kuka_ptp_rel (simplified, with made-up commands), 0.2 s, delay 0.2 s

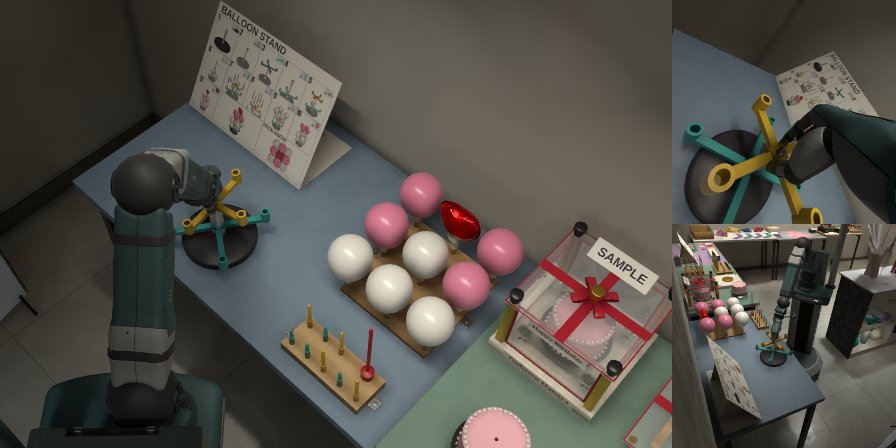R joints 5 35 113 -7 -6, 621 -43 148, 2 -7 -100, 100 -1 2, 15, tips 16 27 124, 15 68 125, 7 45 63. Torso joints 637. Base. Camera -472 -288 1597, 58 -2 -82, -2 -100 1

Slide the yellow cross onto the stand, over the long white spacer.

PTP_REL {A1 0.00, A2 0.12, A3 -0.08, A4 -0.03, A5 0.00}
GRIP(0.0)
